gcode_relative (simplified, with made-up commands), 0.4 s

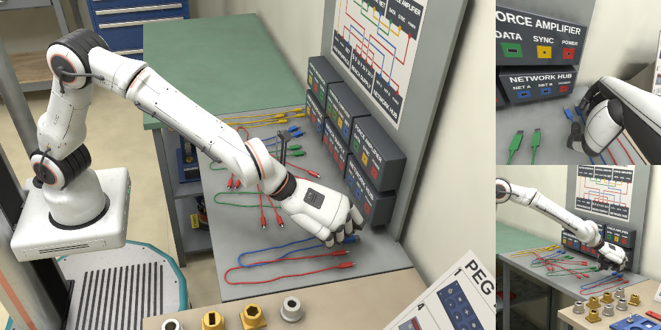R 715 -293 34, 29 26 -92, 78 -62 7, 18, tips 24 38 155, 24 95 157, 9 61 105, -14 57 94, -30 55 85. Base. Camera 428 -953 775, 11 78 -62, 99 -16 -3

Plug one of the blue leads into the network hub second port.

G91 G1 X10.2 Y2.9 Z-2.3 A0.0 B0.0 C0.0 S17.6
M100 (thumb) -0.1 0.9 0.0
M100 (index) 0.0 -1.0 0.1
